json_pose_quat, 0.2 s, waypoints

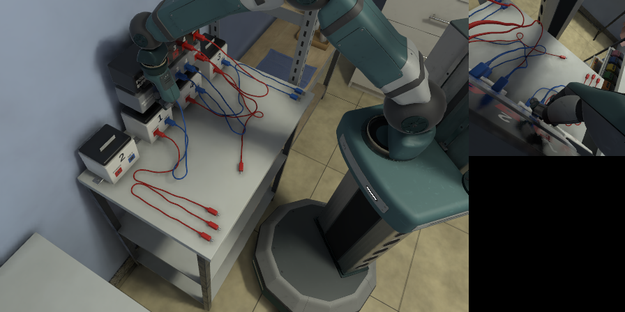R 557 -344 166, 35 -48 -80, -47 65 -60, 0, tips 52 55 111, 21 49 121, 5 40 94. Base. Camera 574 335 841, -20 -53 -82, -96 29 5
{"arm": {"position": [0.557, -0.344, 0.166], "rotation": [0.095, -0.292, 0.904, -0.299], "gripper": 0.000, "thumb": [0.052, 0.055, 0.111], "index": [0.021, 0.049, 0.121], "middle": [0.005, 0.040, 0.094]}, "base": [0.000, 0.000, 0.000]}

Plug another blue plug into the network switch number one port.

{"arm": {"position": [0.554, -0.343, 0.170], "rotation": [0.099, -0.299, 0.900, -0.302], "thumb": [0.051, 0.055, 0.109], "index": [0.018, 0.052, 0.122], "middle": [0.005, 0.040, 0.101]}}
